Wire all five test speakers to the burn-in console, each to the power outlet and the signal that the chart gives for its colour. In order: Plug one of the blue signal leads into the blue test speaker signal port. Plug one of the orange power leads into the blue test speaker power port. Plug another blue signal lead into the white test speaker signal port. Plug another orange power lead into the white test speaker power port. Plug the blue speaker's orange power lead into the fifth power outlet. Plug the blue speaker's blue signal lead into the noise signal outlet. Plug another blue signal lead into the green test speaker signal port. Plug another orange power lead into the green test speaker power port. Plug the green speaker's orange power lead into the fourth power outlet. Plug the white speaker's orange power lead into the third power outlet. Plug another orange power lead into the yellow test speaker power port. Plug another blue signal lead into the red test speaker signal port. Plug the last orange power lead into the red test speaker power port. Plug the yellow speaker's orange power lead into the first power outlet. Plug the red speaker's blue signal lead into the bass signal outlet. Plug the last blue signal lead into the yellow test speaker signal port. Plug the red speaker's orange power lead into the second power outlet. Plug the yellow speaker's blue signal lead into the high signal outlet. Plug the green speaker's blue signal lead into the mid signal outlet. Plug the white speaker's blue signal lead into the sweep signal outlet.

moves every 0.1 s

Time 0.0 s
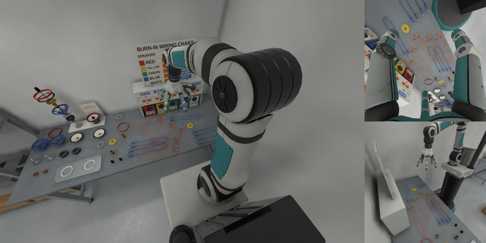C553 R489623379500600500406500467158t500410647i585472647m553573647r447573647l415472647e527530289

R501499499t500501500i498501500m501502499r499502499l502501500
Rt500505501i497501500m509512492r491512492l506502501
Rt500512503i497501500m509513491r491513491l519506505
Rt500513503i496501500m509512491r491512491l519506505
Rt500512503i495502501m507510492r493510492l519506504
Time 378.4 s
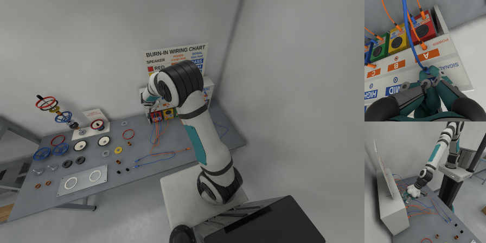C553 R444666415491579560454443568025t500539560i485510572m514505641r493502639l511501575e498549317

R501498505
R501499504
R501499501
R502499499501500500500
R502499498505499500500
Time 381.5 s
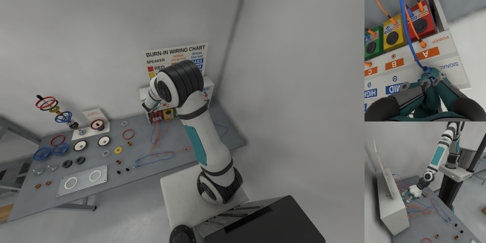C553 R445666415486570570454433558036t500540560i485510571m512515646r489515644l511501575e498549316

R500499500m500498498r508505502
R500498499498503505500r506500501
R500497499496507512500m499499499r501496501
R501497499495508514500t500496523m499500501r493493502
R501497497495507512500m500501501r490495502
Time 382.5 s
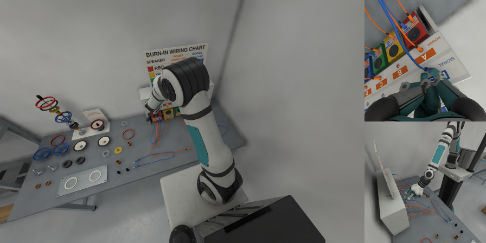C553 R445666409479572566477430568035t500539560i485510571m511515646r488514647l511500575e501546314

R504504490
R503503494
R502502499
R501501502
R500500504
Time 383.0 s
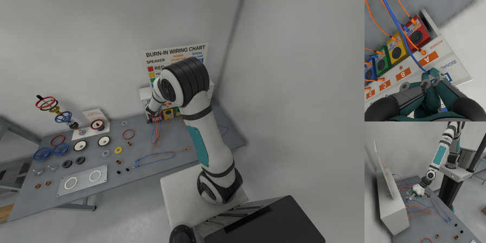C553 R446668408479572567477430568034t500539560i485510571m511515647r489515647l511500575e501546314

R500499504
Rr501500500
Rr501502500
Rm499502501r502503501
Rm496500501r504500501
Rm491492496r509492496
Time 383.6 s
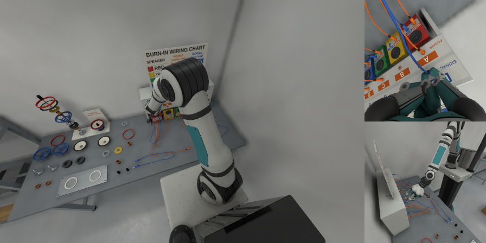C553 R446668409479572566477430568033t500540560i485510571m511513647r489513646l511500575e501546314

hold
Rm492494496r508494496
Rm496499499r505500499
Rm496501500r504502500
Rr505502500
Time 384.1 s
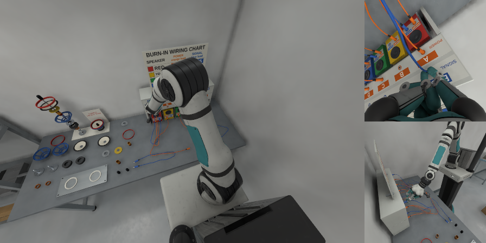C553 R446668409479572567477430568026t500539560i485510571m509509646r491508646l511500575e501546314

hold
hold
hold
R500498502
R499497505
R499496508
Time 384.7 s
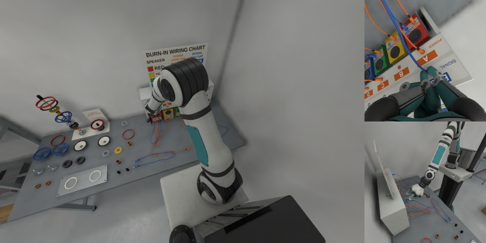C553 R445667410479572566477431568024t500539560i485510571m509506645r491506645l511500575e501546315

R498495509
R498495511m496505501r504506502
R498496512m497507502r504508503
R498496512m498510504r503511504
R498496510
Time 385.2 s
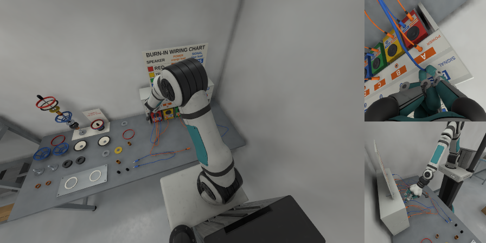C553 R444666413480572566476431568022t500539560i485510571m510501643r491501643l511501575e500547316

R498496509m498512505r502513505
hold
R498498508
R498499509
hold
R499499508
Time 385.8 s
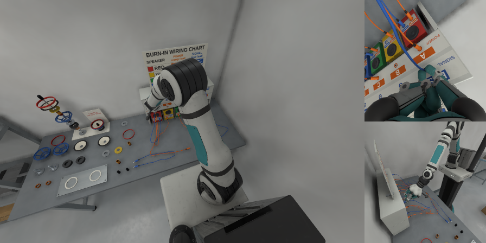C553 R444666414479572566476431568022t500539560i485510571m509500642r491499642l511501575e500547317

hold
hold
R500500506
R500500503
R501501499
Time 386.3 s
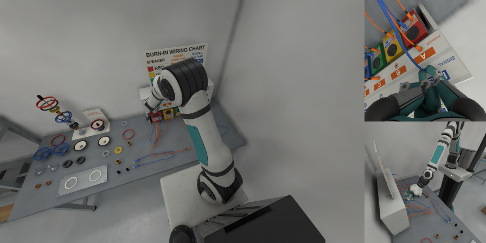C553 R444666412479572566476431568022t500539560i485510571m510502643r491502643l511501575e500547316

R502502497
R502501496
R502501497t500498523
R502500498m497504501r504505501
Rt500497523m496501500r504502500
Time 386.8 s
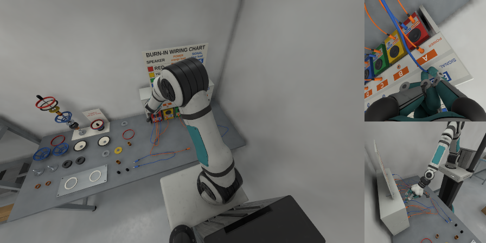C553 R445667410479572566477430568030t500540560i485510571m510511647r491510647l511500575e501546315

Rm496499499r505500499
hold
Rm505507500r495507500
hold
hold
Rm505507500r496507500
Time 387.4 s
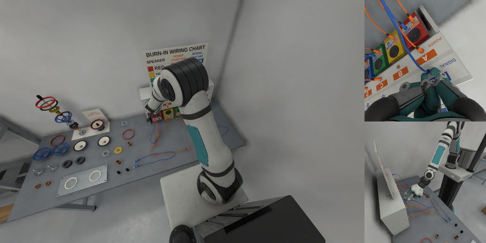C553 R445667410479572566477430568039t500540560i485510571m514516647r486516647l511500575e501546314

Rm504507500r495508500
Rr496507500
Rm501504500r498504500
hold
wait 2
R502498498
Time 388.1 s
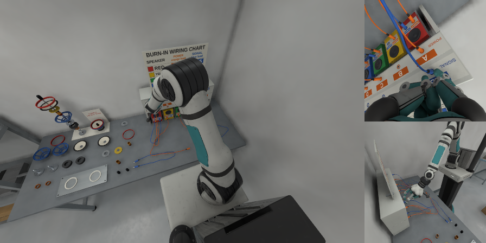C553 R445667410479572566477430568048t500539560i485510571m517523647r483523647l511500575e501546314

R502496496
R504492492
R505488487
R506485480500499499500
R505485474501497497500
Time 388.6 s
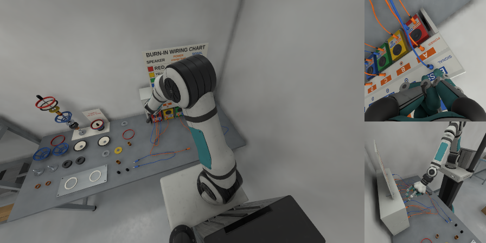C553 R447662403479572566475430567048t500540560i485510571m517523647r483523647l511500575e504542309

R502494467503491495500
R497505462504486492500
R492517462505481490500
R488524465505478490500
R487528466504476492500
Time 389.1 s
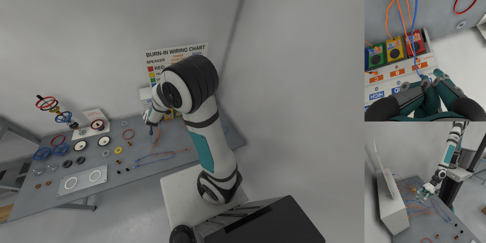C553 R442668385470570564446432549048t500539560i485510571m517523647r483523647l511500575e503540304

R487529466503476494500
R487528467502476495500
R486528467500476497500
R486528468499476498500
R486528468497476499500
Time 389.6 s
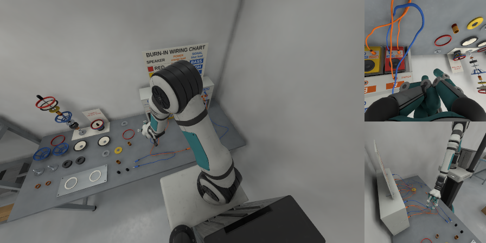C553 R434684367450572548426436519048t500540560i485510571m517523647r483523647l511500575e496545308

R486528468495476500500
R486528468494476501500
R485529468493475501500
R484529468492474501500
R484529468491473500500
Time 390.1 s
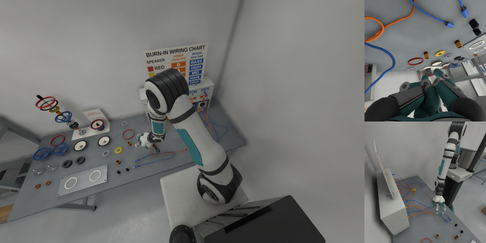C553 R425700348436576513423436492048t500540560i485510571m517523647r483523647l511500575e489555317

R483530467490472500500
R483530468491472499500
R484528470493472498500
R487523475495475497500
R491516483497482497500
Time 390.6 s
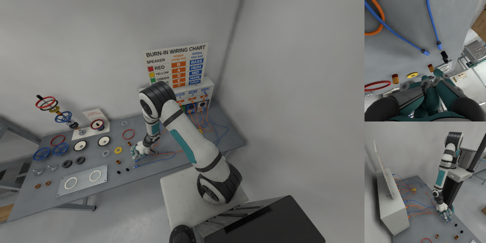C553 R417715332443578473431437465048t500539560i485510571m517523647r483523647l511500575e480570324

R495508490498489498500
hold
hold
hold
hold
hold
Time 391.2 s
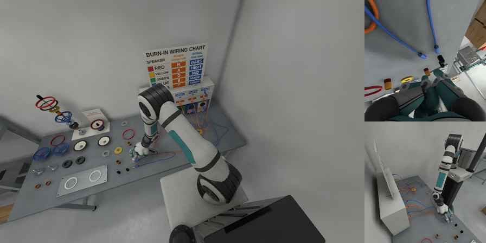C553 R416716330446578469432437462048t500540560i485510571m517523647r483523647l511500575e478573325

R502504499
R503510499
R505517500501500501500
R505521500501501501500
R504520499
